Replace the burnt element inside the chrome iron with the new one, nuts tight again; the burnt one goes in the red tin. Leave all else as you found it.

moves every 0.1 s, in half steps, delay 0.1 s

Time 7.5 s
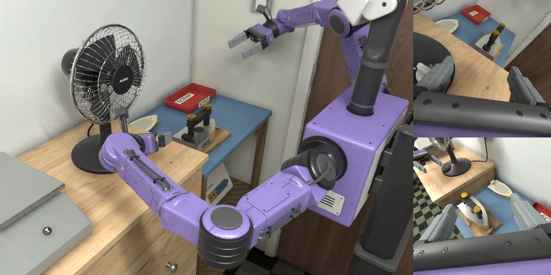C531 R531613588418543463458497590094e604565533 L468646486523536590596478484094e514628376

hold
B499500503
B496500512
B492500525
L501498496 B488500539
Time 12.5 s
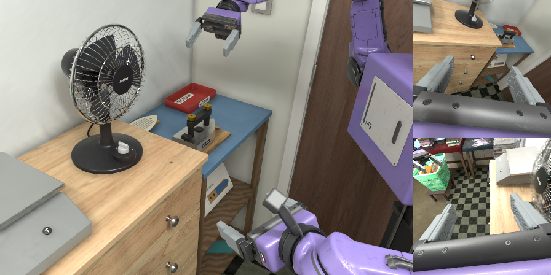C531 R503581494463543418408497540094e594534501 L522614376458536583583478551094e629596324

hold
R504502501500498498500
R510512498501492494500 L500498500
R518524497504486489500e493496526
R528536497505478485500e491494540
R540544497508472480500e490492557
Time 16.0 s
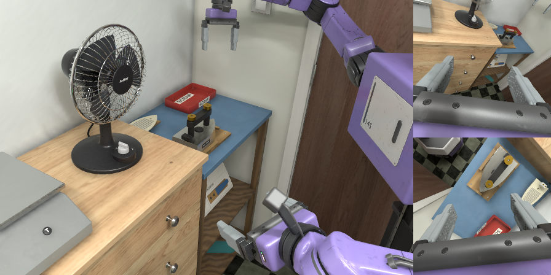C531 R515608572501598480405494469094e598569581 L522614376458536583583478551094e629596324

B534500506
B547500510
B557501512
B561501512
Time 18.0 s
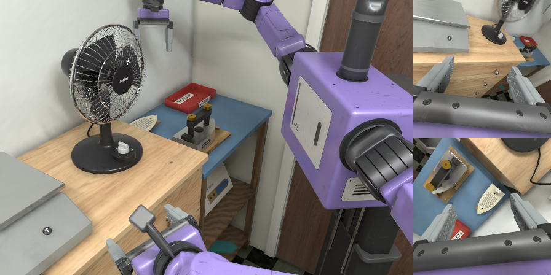C531 R461608560502598480407494464094e542569573 L479614365453536581580478556094e588596318

hold
R502504498
R507516495500498498500
R515540485497496494500e501530514
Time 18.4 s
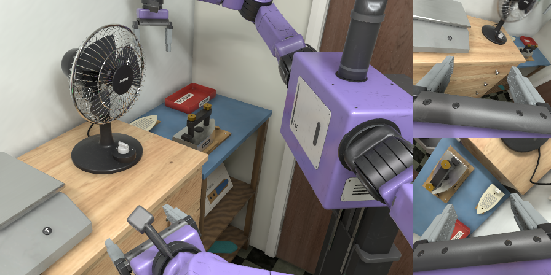C531 R461609560502598480407494464094e542569573 L478614364454536581580478556094e588596318

R526568477496492489500e504556524
R539596470493490487500e508580533
R557612467493488485500e521598539
R574618470494492489500e538610542
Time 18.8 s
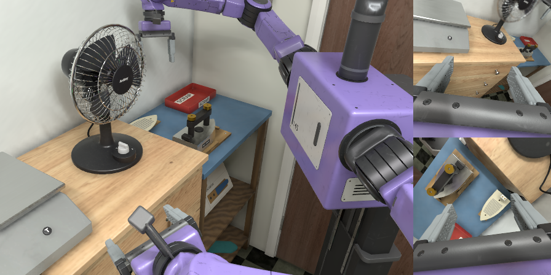C531 R465619556508597478408498460094e543576576 L478614364454536581580478556094e588596318

R590612479497496493500e563618543
R602602493500502498500e584624537
R610586510507510503500e605620529
R613570528511516506500e624600520
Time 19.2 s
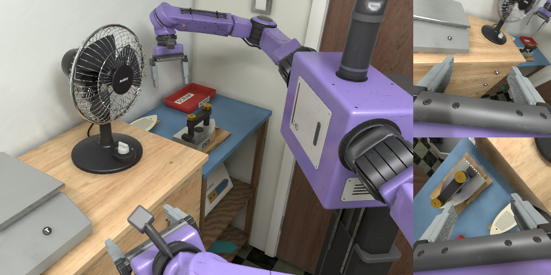C531 R478637553512597477409501458094e551593582 L478614364454536581580478556094e588596318

R614552546520524508500e632580508
R613534558526528509500e636556499
R607516561530530511500e628536490
R594506558530526509500e615518487
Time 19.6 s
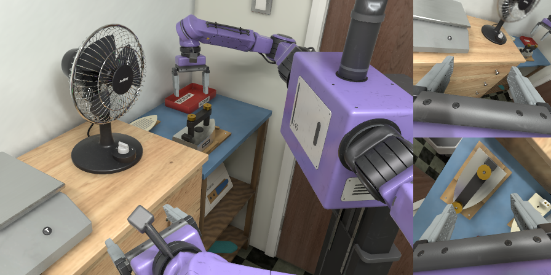C531 R495645559505599485405500469094e570608585 L479614365454536581580478556094e588596318

R576500547525522505500
R553498535521516502500
R530498521513510502500
hold
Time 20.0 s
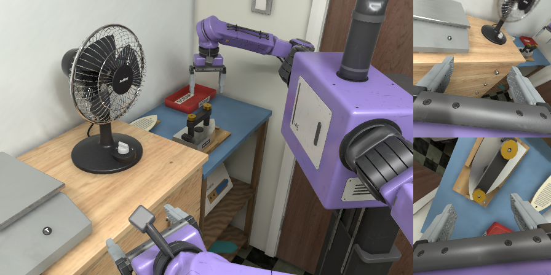C531 R507645566500600498402500481094e586611582 L479614364454536581580478556094e588596318

hold
hold
hold
R500512500500498500485
R500526500500498500460
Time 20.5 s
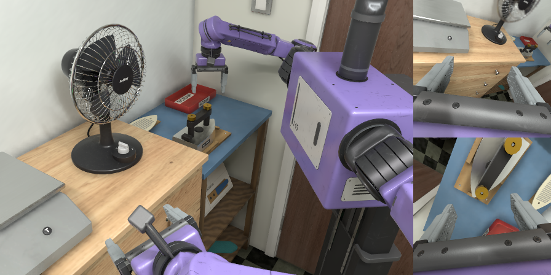C531 R508645567500600500402500482094e588611582 L479614365453536581580478556094e588596318

R502550498500496500460
R502566498500494498479
R502568498500494500500
R500562500
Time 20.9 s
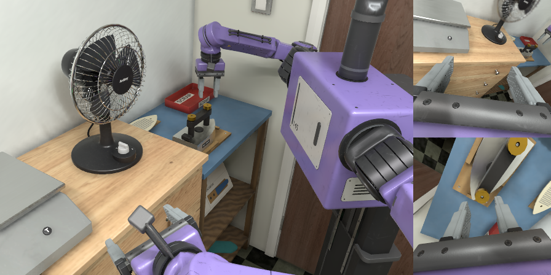C531 R508651567500600500402500480043e589613581 L479614364453536581580478556094e588596318

R500550500
R500540500500498500500
R500526500
R500514500
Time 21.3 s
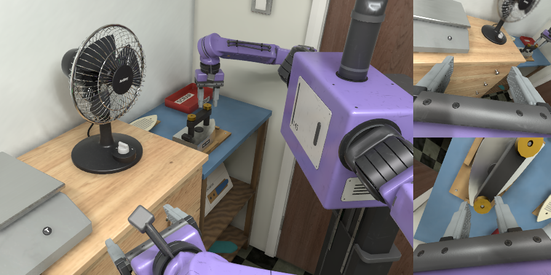C531 R508660567500600500402500478043e590616580 L479614364453536581580478556094e588596318

hold
hold
hold
R500500500500500500460
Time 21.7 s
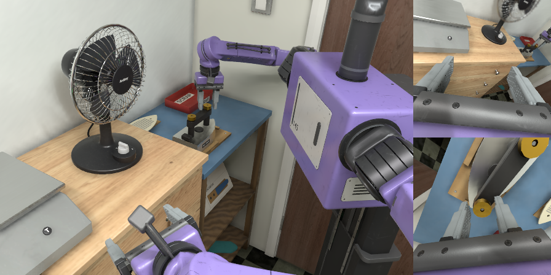C531 R508662567500600500402500478043e590616580 L479614364453536581580478556094e588596318

R500500500500500500460
R500500500500500500466
hold
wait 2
R500500500500456500500e499514496
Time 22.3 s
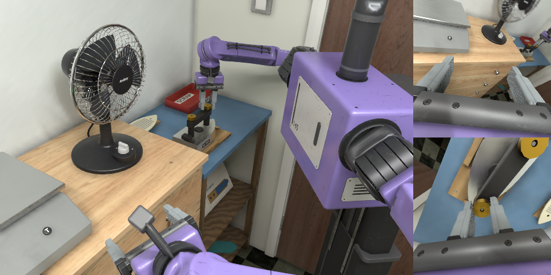C531 R508662567500600500402500478029e590616580 L479614364453536581580478556094e588596318

R500500500500410500500
R500500500500370500500e496534491
R500500500500354500500
R500500500500350500500e494540489
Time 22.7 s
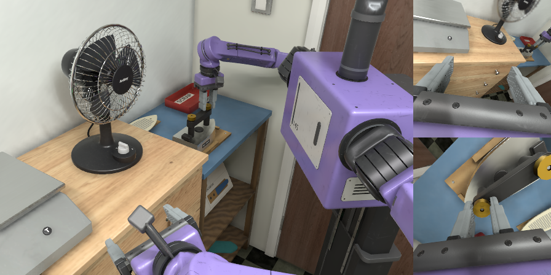C531 R508662567500600500421500438029e590619579 L479614364453536581580478556094e588596318

R500500500500348500500
R500500500500348500500e493544485
R500500500500348500500
R500500500500348500500e490548481
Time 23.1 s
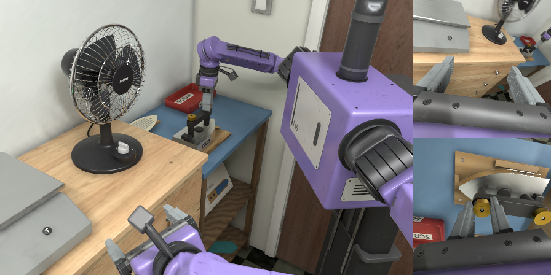C531 R508662567500600500490500400029e589624578 L478614364453536581580478556094e588596318

R500500500500346500500e493532487
R500500500500346500500e497520493
R500500500498346500500
R500500500498348500500e500504498
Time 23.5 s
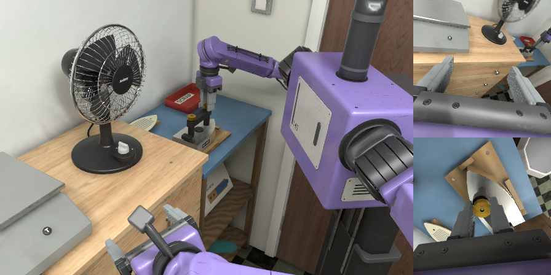C531 R508662567500600500566500425029e588630576 L479614364453536581580478556094e588596318

R500500500498348500500e502500500
R500500500500348500500e502496502
R500500500500346500500e500500500
R500500500500346500500e500500500
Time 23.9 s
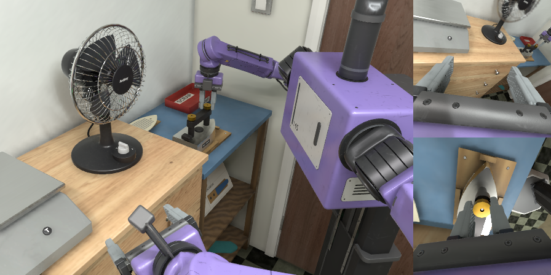C531 R508662567500600500600500496029e588630575 L479614364453536581580478556094e588596318

R500500500500346500500e500502500
R500500500500348500500e500500500
R500500500500348500500e502498502
R500500500500346500500
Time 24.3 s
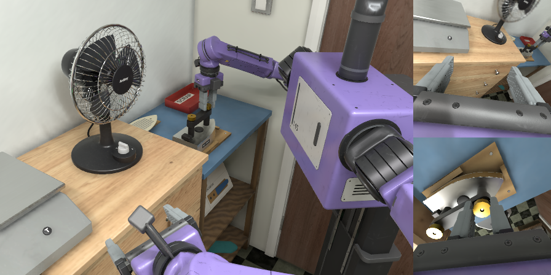C531 R508661567500600500571500570029e588630575 L479614364453536581580478556094e588596318

R500500500500346500500e500502498
R500500500500346500500e502498500
R500500500500352500500
R500500500500372500500
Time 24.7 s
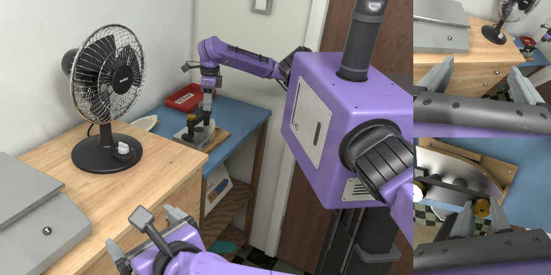C531 R508661567500600500498500600029e588631575 L479614364453536581580478556094e588596318

R500500500500400500500
R500500500500436500500
R500500500500466500500
hold
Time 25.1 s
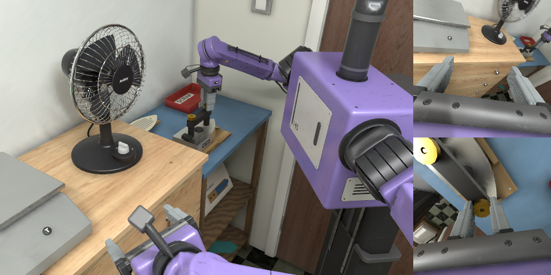C531 R508661567500600500448500586029e588632574 L479614364453536581580478556094e588596318

hold
hold
hold
R500500500500500500513
hold
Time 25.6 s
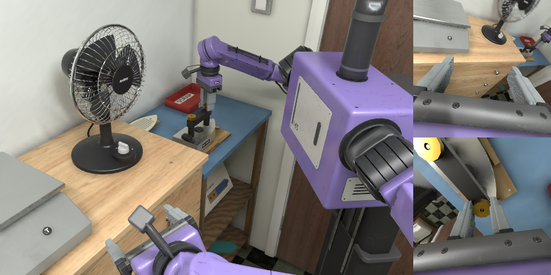C531 R508661567500600500445500584029e587633574 L479614364453536581580478556094e588596318

hold
hold
R500500500500506500500
R500500500500544500500
R500500500500590500500e507474513
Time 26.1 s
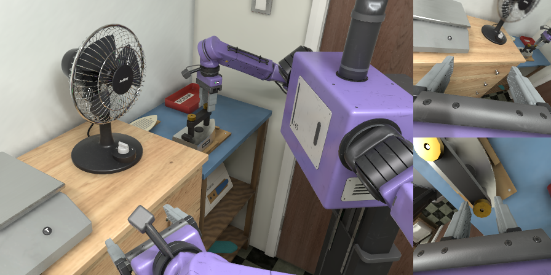C531 R508661567500600500446500584042e587633574 L479614364453536581580478556094e588596318

R500500500500626500500
R500500500500644500500e509460517
R500500500500650500500
R500498500500652500500
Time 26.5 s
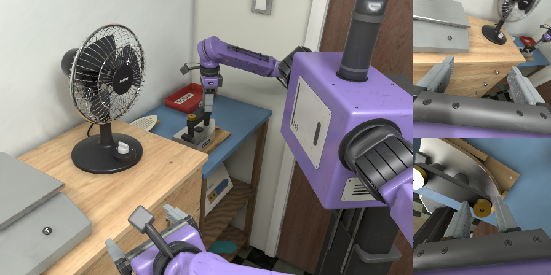C531 R508662567500600500497500600042e589628576 L479614364453536581580478556094e588596318

R500500500500654500500e507460515
R500500500500654500500
R500500500500654500500
R500500500500654500500e504464509
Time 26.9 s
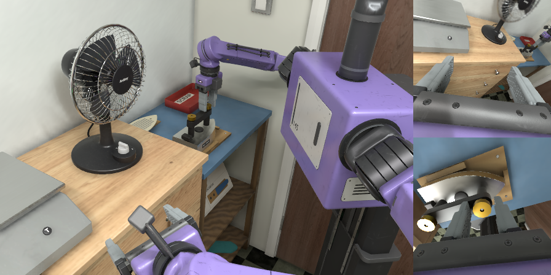C531 R508662567500600500571500571042e590621579 L479614364454536581580478556094e588596318

R500500500500654500500
R500500500500654500500
R502500500500654500500e499470506
R500500500500654500500
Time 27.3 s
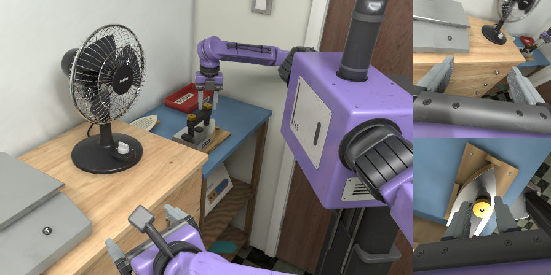C531 R508662567500600500600500496042e590615580 L479614364453536581580478556094e588596318

R500498500500652500500
R500500500500652500500
R500500500500654500500e499474504
R500500500500654500500
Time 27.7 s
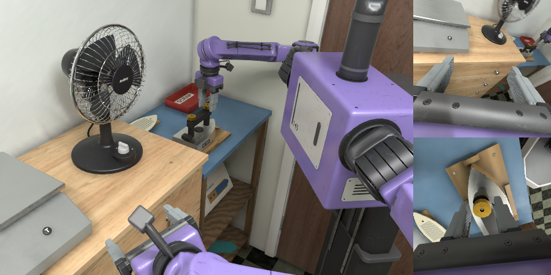C531 R508661567500600500566500425042e591611581 L479614364453536581580478556094e588596318

R500500500500654500500
R500500500500654500500
R500500500500654500500
R500500500500654500500
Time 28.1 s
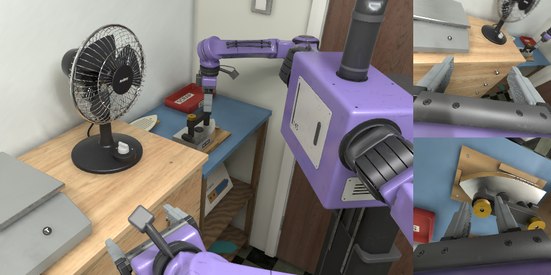C531 R508662567500600500490500401042e591606582 L479614365453536581580478556094e588596318

R500500500500654500500e498480502
R500500500498650500500
R500500500500628500500
R500500500500600500500
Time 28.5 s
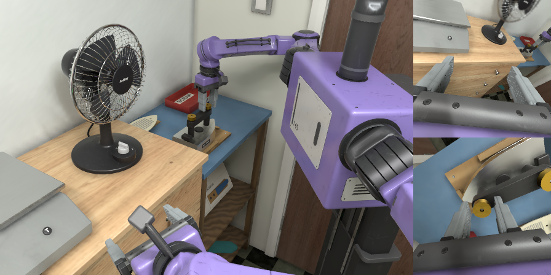C531 R508662567500600500420500440042e590603582 L479614364453536581580478556094e588596318

R500500500500564500500
hold
hold
hold
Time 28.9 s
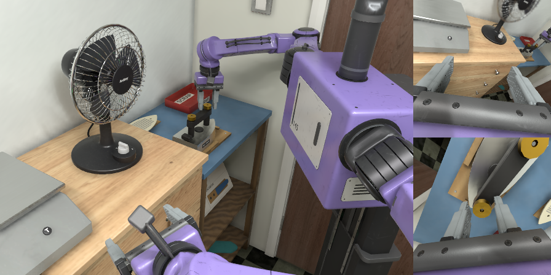C531 R508662567500600500402500479042e590601583 L479614364453536581580478556094e588596318

hold
R500498500500500500460
R500498500500500500460
R500500500500500500464
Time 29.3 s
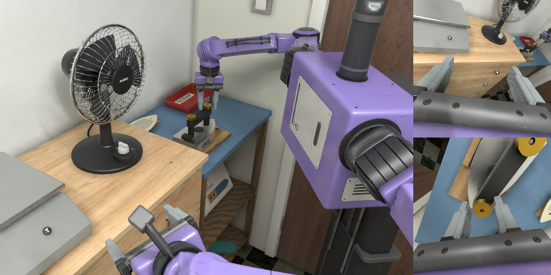C531 R508662567500600500402500481036e590601583 L479614364453536581580478556094e588596318

R500500500
R500500500500494500500
R500500500500464500500
R500500500500428500500
R500500500500392500500
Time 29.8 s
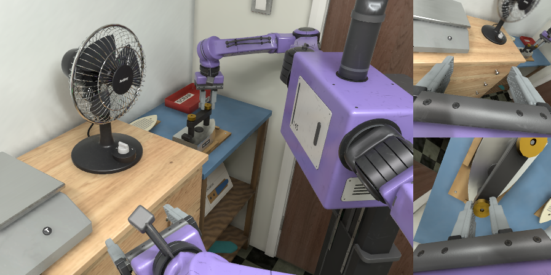C531 R508662567500600500403500477027e590601583 L479614364453536581580478556094e588596318

R500500500500368500500
R500500500500354500500e502526498
R500500500500346500500
R500500500500344500500
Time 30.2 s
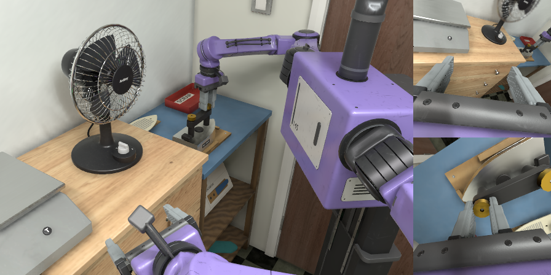C531 R508662567500600500434500425027e590603582 L479614364453536581580478556094e588596318

R500500500500344500500
R500500500500344500500e501532496
R500500500500344500500
R500500500500342500500
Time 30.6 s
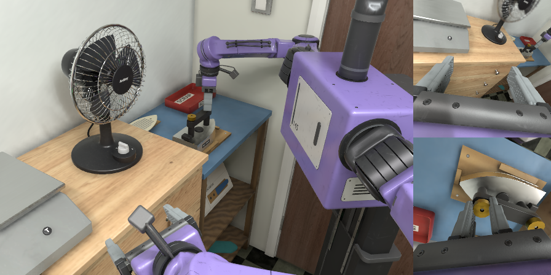C531 R508662567500600500511500401027e591607582 L479614364453536581580478556094e588596318

R500500500500342500500
R500500500500342500500e499532494
R500500500500344500500
R500500500500344500500
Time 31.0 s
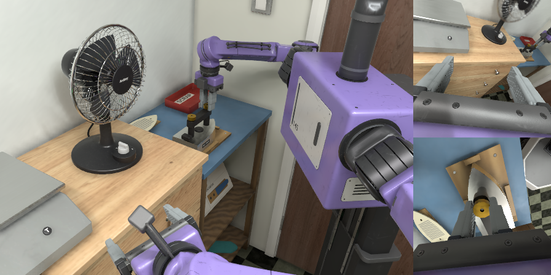C531 R508661567500600500581500442027e591612581 L479614364453536581580478556094e588596318

R500500500500344500500e496536491
R500500500500344500500
R500500500500342500500
R502500500500342500500e492540487
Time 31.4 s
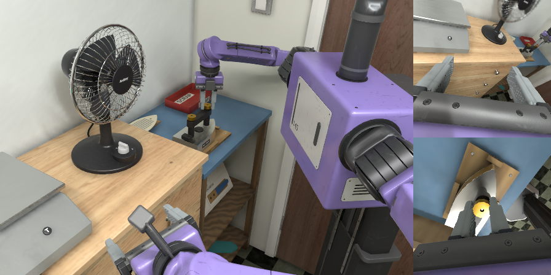C531 R508661567500600500598500521027e590617580 L479614364453536581580478556094e588596318

R502500500500342500500
R502500500500344500500e491544485
R500500500500344500500
R500500500500344500500e489546484
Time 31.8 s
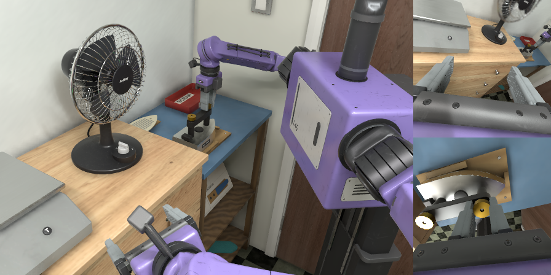C531 R508661567500600500550500587027e590623578 L478614364454536581580478556094e588596318

R500500500500344500500
R500500500500344500500e488550478
R500500500500348500500
R500500500500374500500
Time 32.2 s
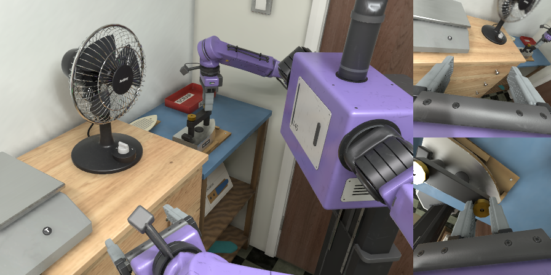C531 R508661567500600500470500595027e588630576 L478614364453536581580478556094e588596318

R500500500500408500500
R500500500500446500500
hold
hold
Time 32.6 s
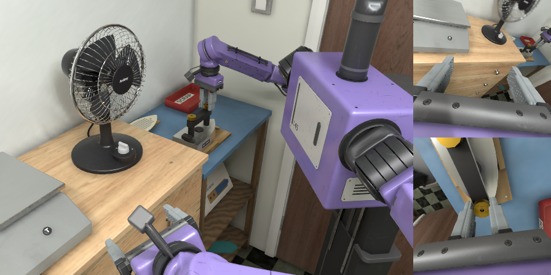C531 R508661567500600500423500563027e587635573 L479614364453536581580478556094e588596318

hold
hold
hold
R500500500500500500515
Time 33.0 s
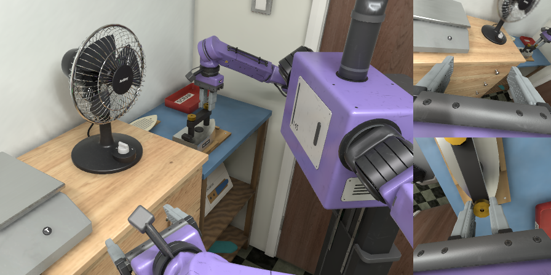C531 R508661567500600500420500560027e587635573 L479614364454536581580478556094e588596318

hold
hold
hold
R500500500500524500500
R500500500500568500500e506484509
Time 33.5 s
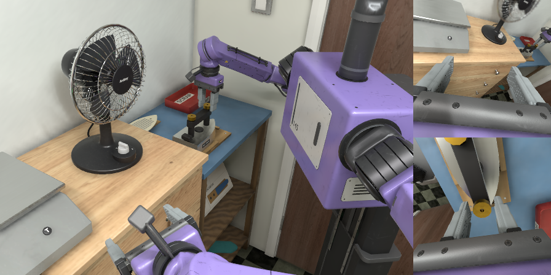C531 R508661567500600500420500560042e587635573 L479614364453536581580478556094e588596318

R502500500500612500500
R500498500500640500500
R500498500500650500500e514456520
R500498500500654500500
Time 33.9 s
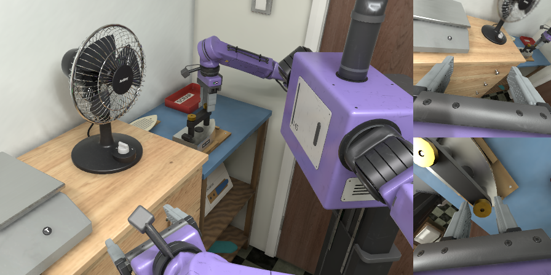C531 R508661567501600500464500593042e588631575 L479614364453536581580478556094e588596318

R500500500500656500500
R500500500500656500500e509460515
R500500500500656500500
R500500500500656500500
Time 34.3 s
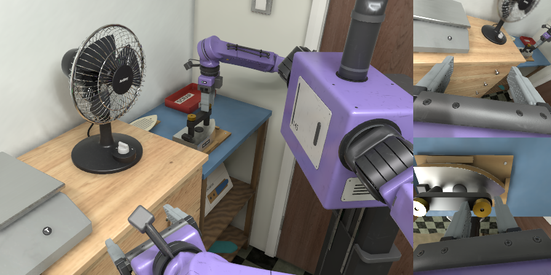C531 R508661567501600500544500590042e589624578 L479614364453536581580478556094e588596318

R500500500500656500500e508462511
R500500500500656500500
R500500500500656500500e503468507
R500500500502656500500
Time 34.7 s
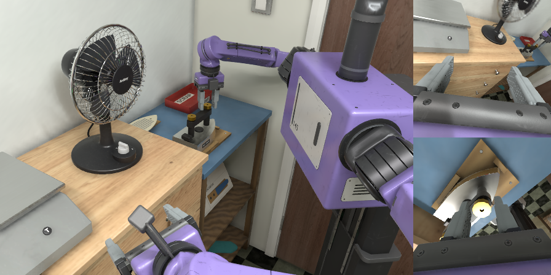C531 R508661567500600500596500527042e590618580 L479614364453536581580478556094e588596318

R500500500502656500500
R500500500500656500500e501470506
R500500500500656500500
R500500500500656500500
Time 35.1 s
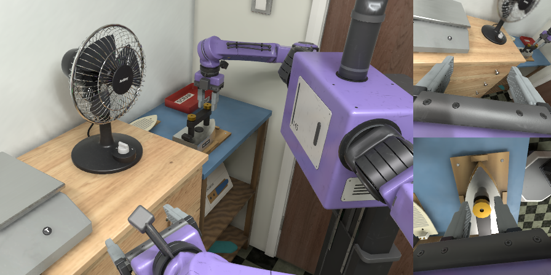C531 R508661567500600500585500447042e591612581 L479614364453536581580478556094e588596318

R500500500500656500500
R500500500500656500500e501476504
R500498500500656500500
R500500500500656500500
